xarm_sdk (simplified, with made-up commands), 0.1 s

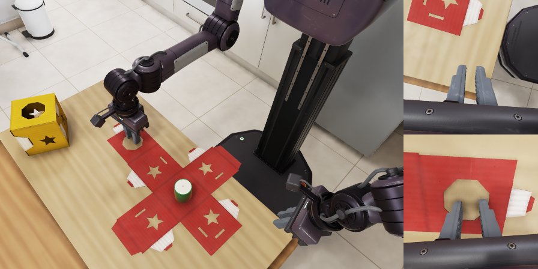R 514 -215 777, 0 1 -100, 11 -99 -1, 22. L 439 256 865, 7 -40 -91, -99 -17 1, 12. Base. Camera 763 288 1495, -45 -41 -79, -71 70 5
right.set_servo_cartesian([514.2, -215.1, 777.2, -179.7, -0.3, 6.5])
right.set_gripper_position(166)
left.set_servo_cartesian([439.2, 255.7, 864.8, 179.6, -24.0, -79.9])
left.set_gripper_position(94)
base.move(0.0, 0.0, 0.0)

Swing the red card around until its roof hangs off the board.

right.set_servo_cartesian([474.9, -231.1, 772.6, -179.7, -0.2, 12.0])
right.set_gripper_position(170)
left.set_servo_cartesian([437.7, 255.0, 865.9, 179.8, -24.0, -80.0])
